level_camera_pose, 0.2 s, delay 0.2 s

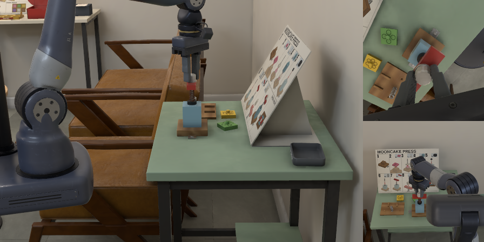R 18 399 1546, 0 100 0, -65 0 -76, 27. Camera 566, -1 33 95, 100 2 0
R505600637500600500435500424027

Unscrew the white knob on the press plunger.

R505600637500600500446500416018
